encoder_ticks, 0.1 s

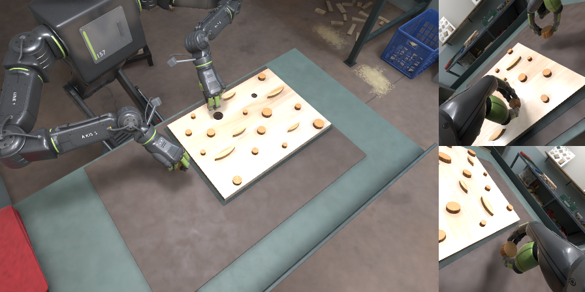R joints 84 44 -90 110 53 -63 57, 522 -119 91, 4 1 -100, 95 30 4, 32, tips 15 25 124, 23 71 125, 6 71 125, -10 41 57, -21 41 51. L joints 71 52 -77 129 47 -75 60, 436 131 92, 3 -1 -100, -95 32 -3, 16, tips 15 -32 124, 24 -63 125, 6 -63 125, -10 -42 56, -22 -42 50. Torso joints 383. Base. Camera 921 -352 937, -34 38 -86, 74 67 0
3008,2552,1021,3299,2647,1332,2699,32,15,25,124,23,71,125,6,71,125,-10,41,57,-21,41,51,2861,2641,1170,3520,2579,1198,2729,16,15,-32,124,24,-63,125,6,-63,125,-10,-42,56,-22,-42,50,383,0,0,2048

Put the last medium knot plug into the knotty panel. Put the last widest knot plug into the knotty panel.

3003,2473,1018,3299,2620,1300,2749,17,15,35,122,23,66,124,6,66,124,-10,42,56,-21,41,51,2848,2721,1185,3487,2602,1252,2684,1,16,-42,121,23,-57,123,6,-60,124,-10,-43,56,-22,-42,50,386,0,0,2048
